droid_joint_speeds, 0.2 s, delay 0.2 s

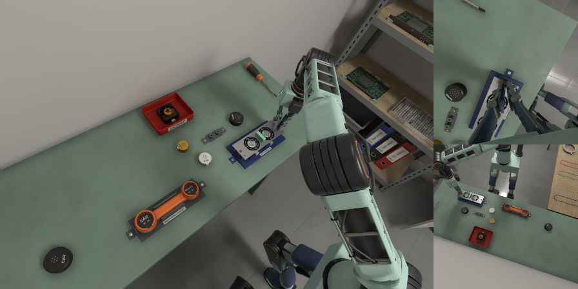R joints -13 50 -71 89 -132 -77 -6, 487 -269 55, 1 0 -100, -85 -53 -1, 8. Torso joints 254. Base. Camera 366 335 722, 27 -47 -84, -71 -68 15

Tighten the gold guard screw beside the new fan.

[0.19, -0.27, 0.44, -0.02, -0.38, 0.20, -1.97, 0.83, 0.000, 0.000, 0.000, 0.00]
